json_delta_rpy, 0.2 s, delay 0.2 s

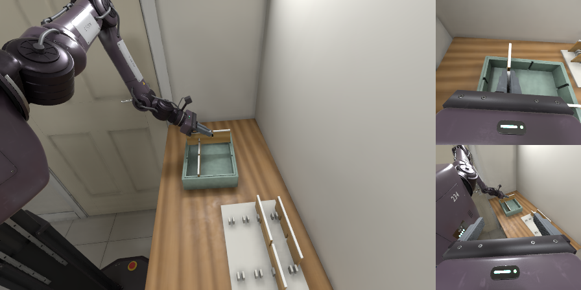R 317 -62 516, -10 92 -38, 99 11 0, 110. L 225 616 125, 73 37 -57, 45 -90 0, 5. Base. Camera 547 5 635, -32 69 -64, 92 40 -2

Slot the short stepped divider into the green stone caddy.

{"left": {"position": {"x": 1.5, "y": 0.3, "z": -3.3}, "rotation": {"roll": -0.8, "pitch": 1.3, "yaw": 0.0}, "grip": 0.00}}
